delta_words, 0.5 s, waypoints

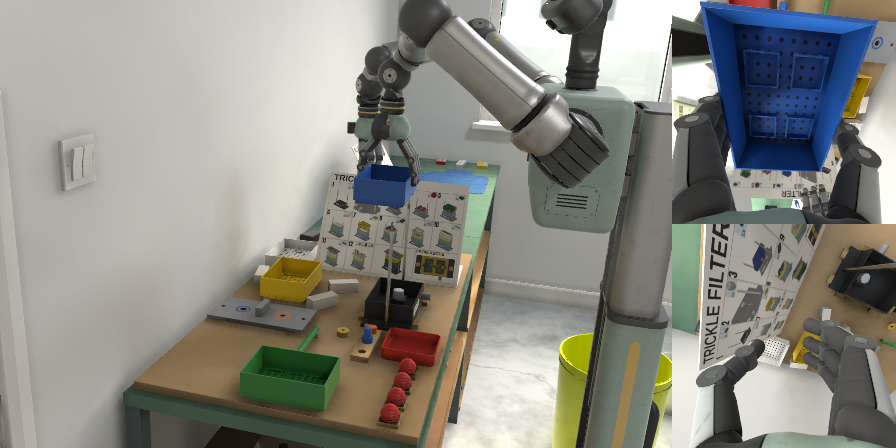R 102 410 1889, 1 100 0, 18 0 -98, 44, tips 0 -32 145, 23 30 147, 0 30 147, -23 30 147. L 137 357 1588, -1 100 0, -96 -1 27, 114, tips 0 64 147, 23 -67 148, 0 -67 148, -23 -67 148. Base. Camera 739, 1 29 96, 100 -4 0

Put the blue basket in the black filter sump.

R near 1 open 1t500500500i500501500m500500500r500501500 L right 46 down 90 away 36 ccw 2 close 14t500458500i500525504m500524504r500525504 B500499500
